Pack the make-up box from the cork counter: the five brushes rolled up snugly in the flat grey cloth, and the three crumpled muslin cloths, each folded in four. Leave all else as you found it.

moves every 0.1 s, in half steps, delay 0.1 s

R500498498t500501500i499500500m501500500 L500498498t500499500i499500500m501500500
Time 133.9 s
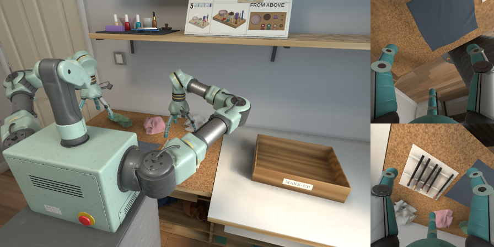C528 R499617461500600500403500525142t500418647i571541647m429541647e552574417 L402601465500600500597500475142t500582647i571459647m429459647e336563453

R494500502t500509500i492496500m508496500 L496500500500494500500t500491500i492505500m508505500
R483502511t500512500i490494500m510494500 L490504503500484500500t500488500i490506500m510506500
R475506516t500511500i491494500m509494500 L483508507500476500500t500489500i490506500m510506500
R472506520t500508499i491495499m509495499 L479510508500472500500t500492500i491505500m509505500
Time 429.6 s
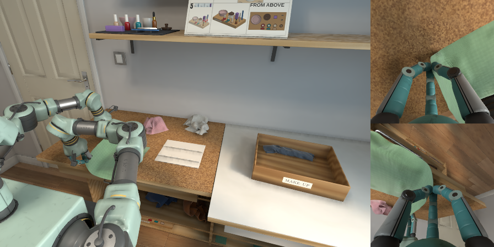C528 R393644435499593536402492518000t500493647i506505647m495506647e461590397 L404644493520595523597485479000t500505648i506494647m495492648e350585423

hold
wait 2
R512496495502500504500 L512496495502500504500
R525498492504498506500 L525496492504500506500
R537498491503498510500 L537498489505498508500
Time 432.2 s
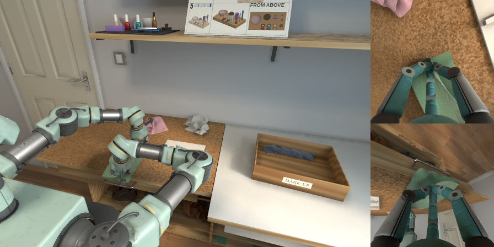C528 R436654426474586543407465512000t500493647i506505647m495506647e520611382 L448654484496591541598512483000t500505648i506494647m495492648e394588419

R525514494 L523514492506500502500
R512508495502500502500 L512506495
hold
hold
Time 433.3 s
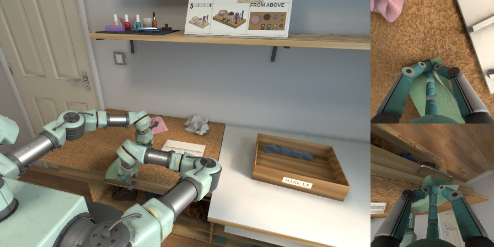C528 R441657425472586544408464511000t500493647i506505647m495506647e523614379 L452657483495590543598514483000t500506648i506494647m495492648e398590418

hold
hold
R498496498t500513493i485490490m515489490 L498496498m516513489
R500496498t500507495i492494493m508493493 L500496498t500493494i493507493m509509492
R500494498t500494498i504501497m495500497 L502496496t500507498i505500498m496502497
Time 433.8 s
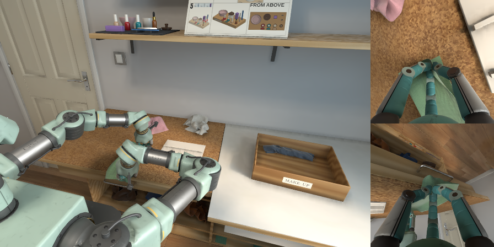C528 R440657425472586543407464511000t500493648i506505647m495505647e523614379 L452657483495590543598514483000t500506648i506494647m495492648e397590418

R504494496500498500500t500498499i502500499m498499499 L502494494t500502498i500502499m499503498
R506490494506490504500t500490500i510504501m489504501 L502484494498502498500t500509499i508497501m490499500
R511486493512482507500t500483500i516509501m484509501 L503472492496504496500t500516500i514492501m485494501
R517482491515476509500t500484500m485508500 L501460490494506494500t500518500i515491500m484492500
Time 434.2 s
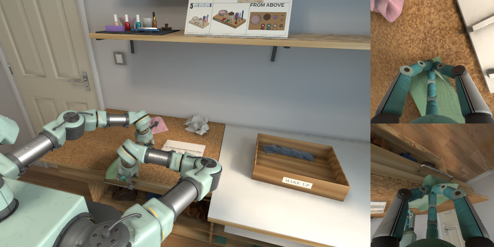C528 R441657425469584544408462508012t500485646i512507646m488507646e526615377 L453656483496590543598513483009t500513646i511494646m490493646e398589418

R521476490517474511500 L501452488494508494500t500511500i511494500m489494500
R523472488517472511500 L497450488493508491500
R523470488517472511500 L495454486493508491500t500503500i504498500m496498500
R521470490515472511500 L485462483495512490500t500506500i505497500m495497500
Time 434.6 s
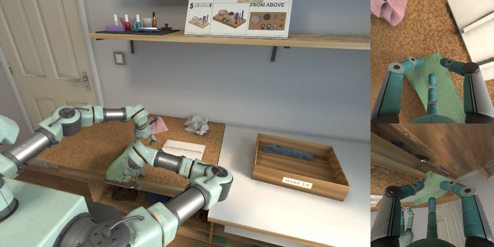C528 R445653423457578546410457489039t500472646i524514646m476513646e535617368 L453649481501592539597508478039t500528646i524486646m476486646e393584419

R519474489515474511500 L473472480497516490500
R515478493517474511500 L458476477499520488500t500503500
R511484493519470507500t500495500i505503500m496503500 L444478472499520486500
R506490496537450487500e520492475 L428478467499520486500
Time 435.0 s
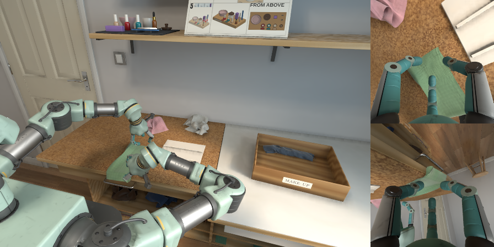C528 R448649422446571546416453473040t500472646i524514646m476514646e540619362 L450644478509592537595503470049t500533646i528484646m472484646e384581421

R502494498557430464500e513474489 L418478464499520486500
R498498498574416447500 L407482461499520486500
R498498498581412442500 L401482459497520486500
R498498498581410440500e504454504 L399486456497522488500
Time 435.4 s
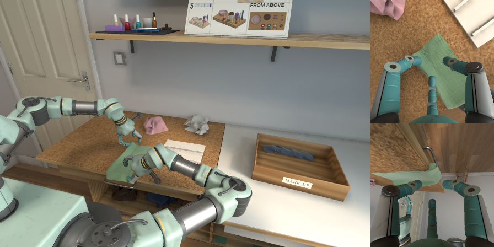C528 R448648422440567544428479434050t500467646i529517646m472516646e543616359 L437641473521591535591495459049t500533646i528484646m472484646e361578422

R498498498581410438500 L401488457497522488500
R498498498581410438500 L405490457499520488500
R498498498581408440500 L409490457499520486500
R498496498581408440500e500454506 L419492456499520488500
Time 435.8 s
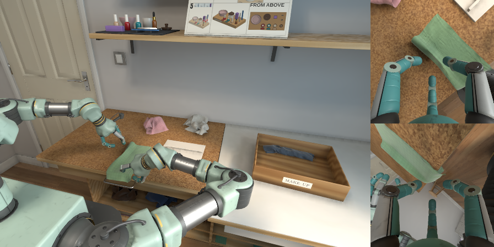C528 R448648422440567545476538411050t500467646i529517646m472516646e543608359 L421639465533589531584487447049t500533646i528484646m472484646e337579419

R500496498581408440500 L431496455497520488500t500503500i503498500m497498500
R500498498583410440500 L443500456499520486500
R500498498581410440500e491452507 L449508454499518484500
R500498498581410440500 L451518452501518482500
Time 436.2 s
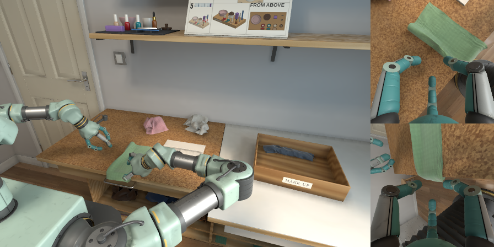C528 R448648422440567544540573444050t500467646i529517646m472517646e543600360 L408638458543586526576481438054t500535646i530482646m470483646e319583412

R500498498579412442500t500497500i502501500m497501500 L454526448501516482500
R504502498562432454500e496462502 L454536446501516482500
R508506497542452469500 L458540447501516482500
R516514495528468478500 L460542449501518482500
